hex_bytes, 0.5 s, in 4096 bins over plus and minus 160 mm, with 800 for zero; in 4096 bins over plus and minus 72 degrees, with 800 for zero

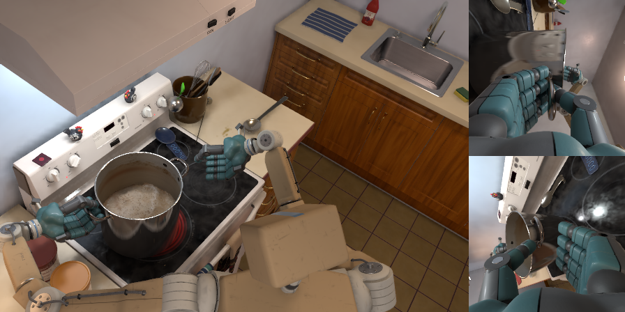R 70 1236 1087, -76 64 9, 65 74 15, 44, tips 0 -37 180, 43 33 183, 14 33 183, -14 33 183, -43 33 183. L -304 1291 884, 77 18 61, 13 -98 12, 0, tips 0 12 178, 43 -7 182, 14 -7 182, -14 -7 182, -43 -7 182. Camera 1524, 10 73 67, 99 -14 0

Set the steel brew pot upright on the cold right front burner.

803789A248077C77D9D3180082E7FF8007B57FF8007B57FF8007B57FF8007B57FF8068337F78017F3805FFF8007DA7F380081B7F380081B7F380081B7F380081B7F3
